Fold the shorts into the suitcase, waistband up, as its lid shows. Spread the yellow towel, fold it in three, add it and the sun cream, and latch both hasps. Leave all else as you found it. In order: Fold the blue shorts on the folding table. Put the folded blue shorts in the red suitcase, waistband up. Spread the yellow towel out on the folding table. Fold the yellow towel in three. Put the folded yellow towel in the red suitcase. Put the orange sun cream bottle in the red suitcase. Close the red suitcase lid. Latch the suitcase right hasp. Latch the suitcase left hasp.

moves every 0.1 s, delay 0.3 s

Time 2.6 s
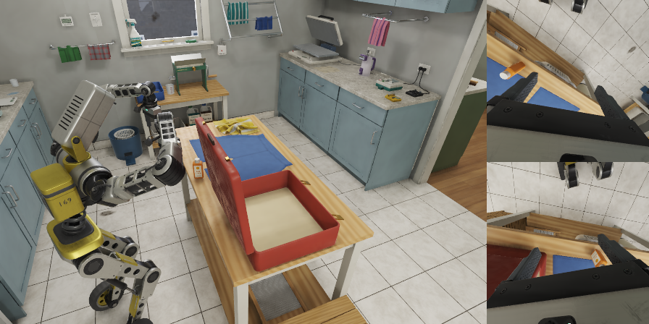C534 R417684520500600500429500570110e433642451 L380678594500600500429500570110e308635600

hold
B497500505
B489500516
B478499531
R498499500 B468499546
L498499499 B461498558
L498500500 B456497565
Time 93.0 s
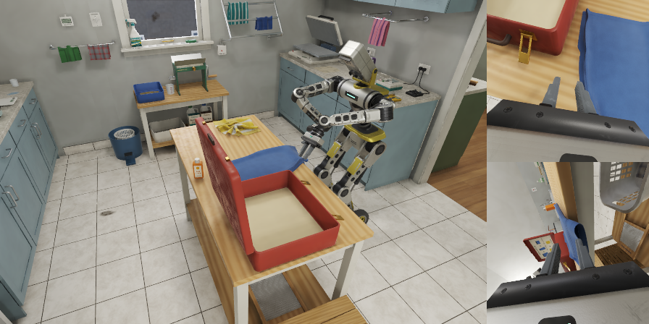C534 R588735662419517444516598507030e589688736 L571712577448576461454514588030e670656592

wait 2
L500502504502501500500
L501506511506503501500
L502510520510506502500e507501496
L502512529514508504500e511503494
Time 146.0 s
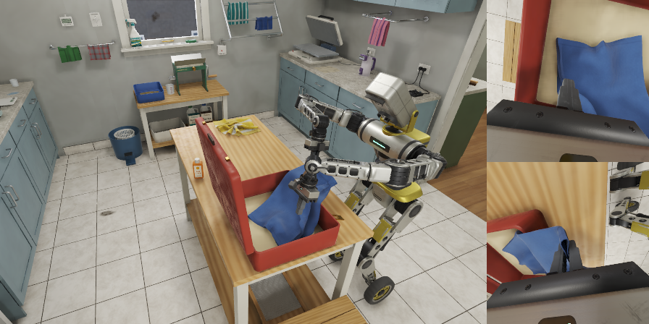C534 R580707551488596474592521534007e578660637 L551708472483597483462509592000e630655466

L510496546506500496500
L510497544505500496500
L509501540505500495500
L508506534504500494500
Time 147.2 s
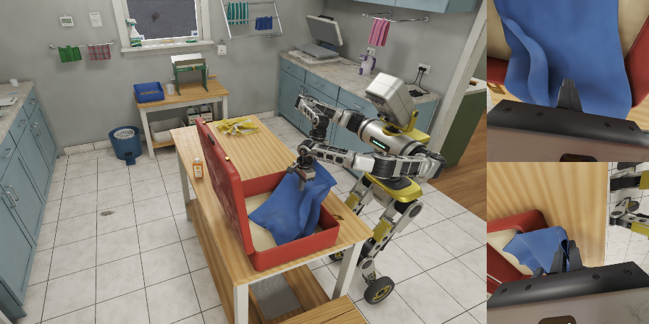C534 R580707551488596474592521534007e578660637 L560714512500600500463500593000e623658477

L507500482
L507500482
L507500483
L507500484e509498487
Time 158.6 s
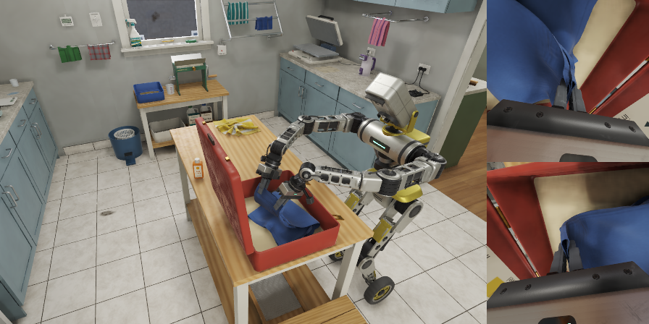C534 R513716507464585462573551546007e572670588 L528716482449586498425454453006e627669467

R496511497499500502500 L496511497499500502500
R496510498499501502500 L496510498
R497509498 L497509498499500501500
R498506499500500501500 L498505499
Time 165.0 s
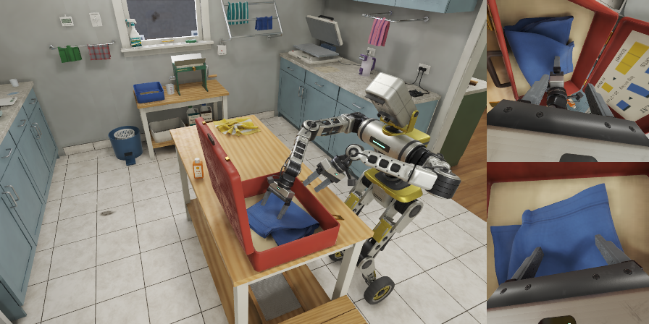C534 R524732494457585468441500581100e576673577 L560684480432574498430435469071e658651442

hold
hold
R500502500
R501503500
R502503501
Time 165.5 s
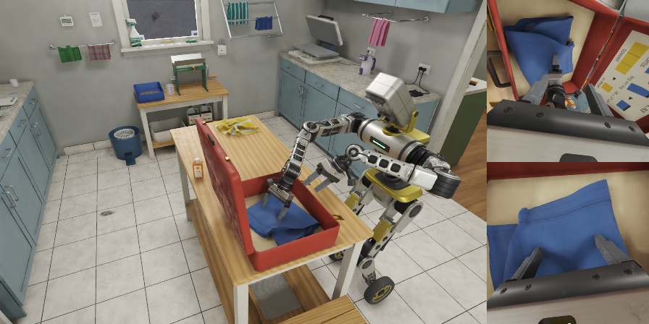C534 R524733494457585468441500581100e576673577 L560684480432574498430435469071e658651442

R504501503
R505500504
R506500504
R506500505
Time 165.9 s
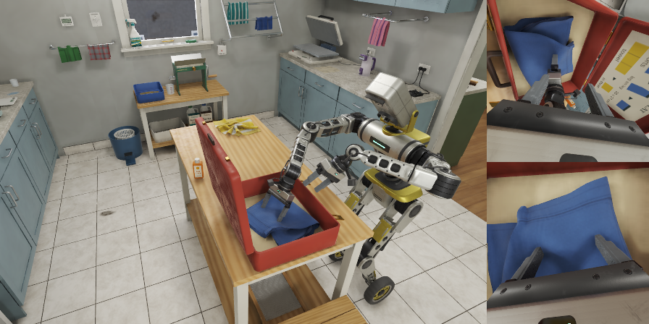C534 R525734495457585468441501581100e576673578 L560684480432574498430435469071e658651442

R507500505
R506500504
R505500504
hold
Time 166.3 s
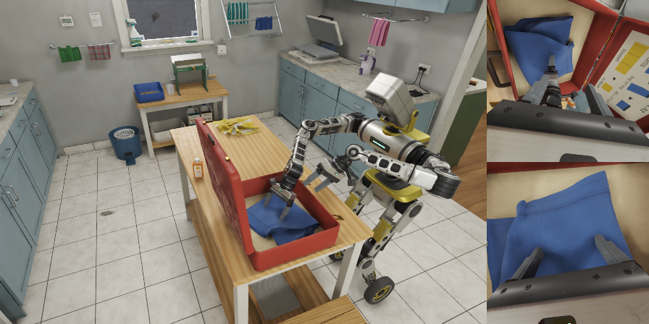C534 R528734497457585468441500581100e574672581 L560684480432574498430435469071e658651442

hold
hold
R501502500
R501504500
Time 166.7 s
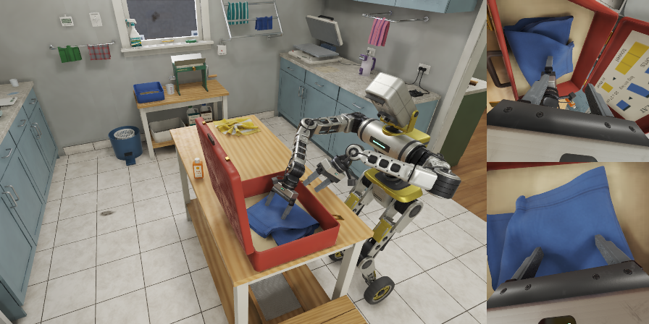C534 R529734498457585468441500581100e574671582 L560684480432574498430435469071e658651442

R502503501
R503501502
R504500503
R505501504
R505501504
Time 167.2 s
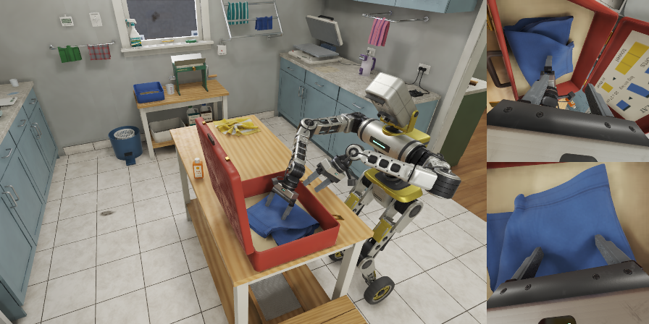C534 R530735498457585468441500581100e574672583 L560684480432574498430435469071e658651442

R505500503
R505500503
R505500503e500494503
hold
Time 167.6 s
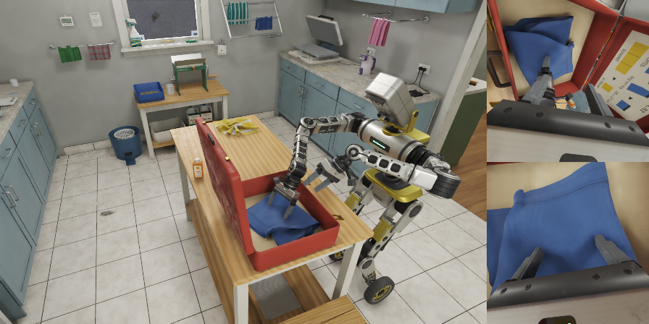C534 R532735499457585468441500581100e573671585 L560684480432574498430435469071e658651442

hold
R500500500
hold
R500501500501500499500
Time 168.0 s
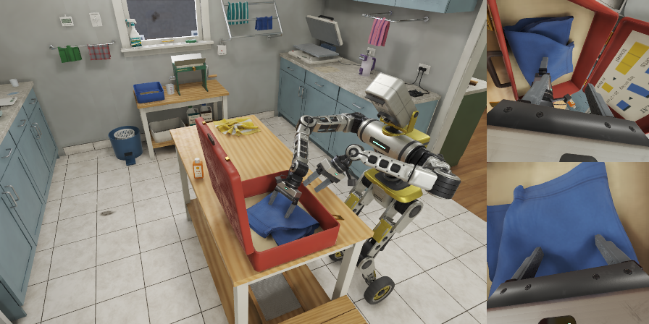C534 R533735500457585468441500581100e573669586 L560684480432574498430435469071e658651442

R499501500505500495500
R498502499508500490500
R497503499510500487500
R498503499510500486500
R499503499509500487500
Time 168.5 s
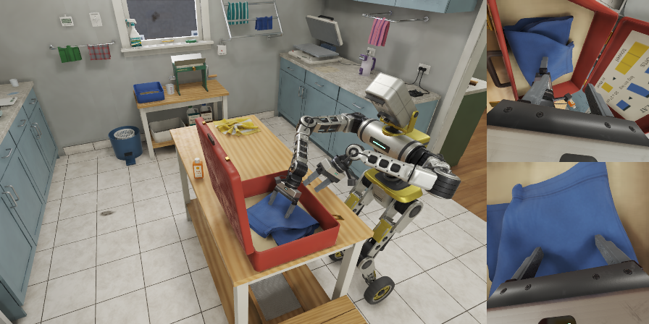C534 R533735500462588472441500581100e574671582 L560684480432574498430435469071e658651442

R498504500508500489500
R500504501506500492500
R502503502
R503502503
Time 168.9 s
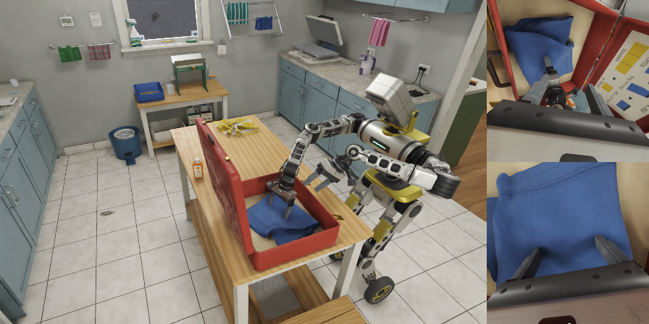C534 R532736500481597486441500581100e581676567 L560684480432574498430435469071e658651442

R505502504
R506502505
R506502505
R506502506
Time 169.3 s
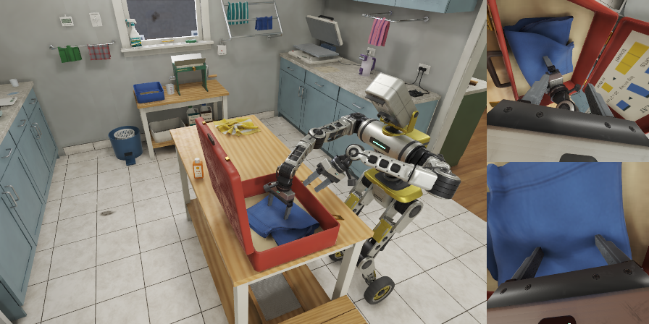C534 R534737501486598489441500581100e581676567 L560684480432574498430435469071e658651442

R506502506
R505502504
hold
hold
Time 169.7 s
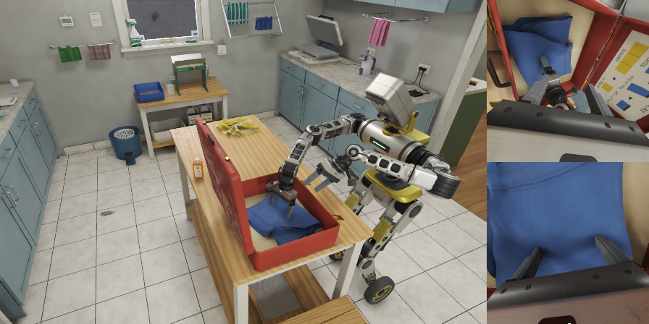C534 R536737503486598489441500581100e578674572 L560684480432574498430435469071e658651442

hold
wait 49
R500498501
R500493501500500500496
R499488501499500501500e499488505
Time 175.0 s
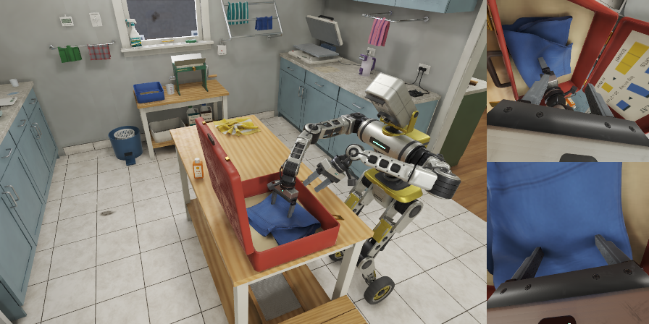C534 R537737503486598489441500581100e578674573 L560684480432574498430435469071e658651442

R499482501498500503494e497484509
R499475502498501504500
R499469505497502504496
R499461512496504506500
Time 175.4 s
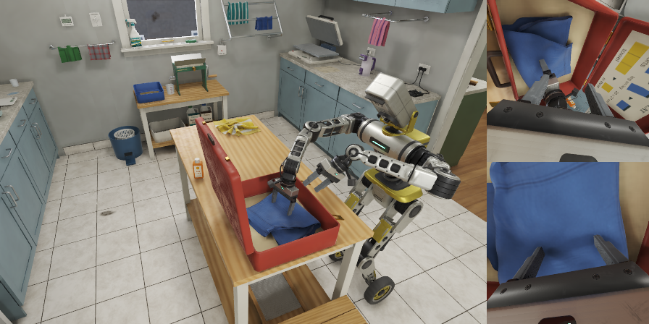C534 R537733503485598488441500581092e578672574 L560684480432574498430435469071e658651442

R498456518495506508496
R498457523495506508500e497471536
R498462526495506507496
R498468529496506506500
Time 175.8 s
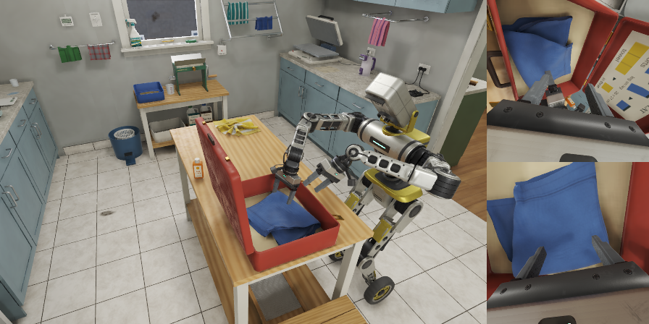C534 R537715508474595483446500584084e575660586 L560684480432574498430435469071e658651442

R498473532497506505496
R499477536498505505500
R499480538498505505496e505488539
R499484538498504504500e506491538
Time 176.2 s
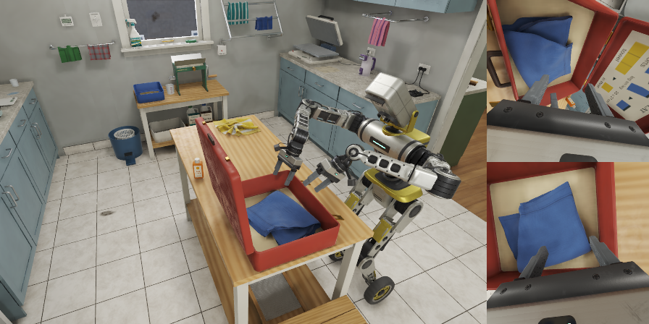C534 R536700521463591480454500589076e574651602 L560684480432574498430435469071e658651442

R499487537499504503496e507496536
R499491535499504502500e507499532
R499494530500503501500
R499497517500502501500
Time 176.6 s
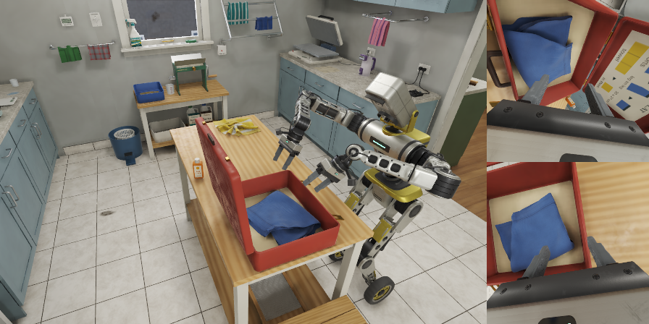C534 R536692538455587480460500591068e577647619 L560684480432574498430435469071e658651442

hold
hold
hold
R501500500
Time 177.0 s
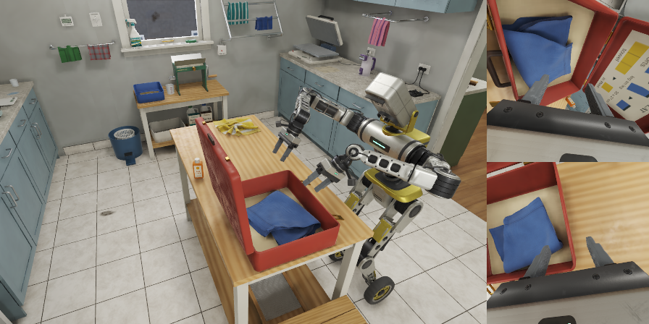C534 R535691546453586481462500593068e579648626 L560684480432574498430435469071e658651442

B500500497
R500500500 B499500491
B499500484
B498500478
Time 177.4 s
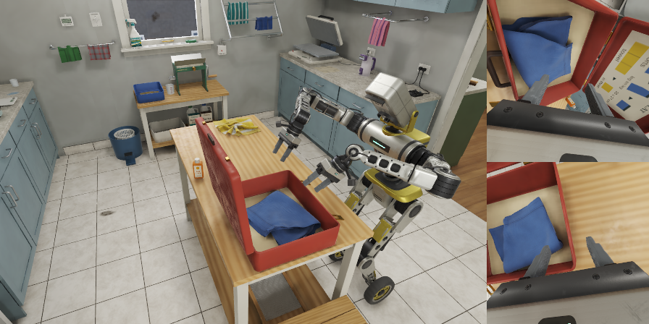C534 R536691546453586481463500593068e579648627 L560684481432574499430435469071e658651442

R500500501 L499500500500501500500 B498500472
B497500466
L500500501 B497500460
B497500454
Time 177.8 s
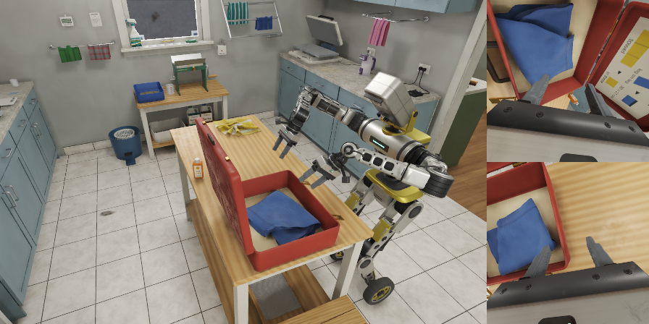C534 R535691554453586484468500595068e582648631 L557684487432574502429435473071e653651444

B496500449
B496500444
R500500501 B496501440
L499500501 B495501435
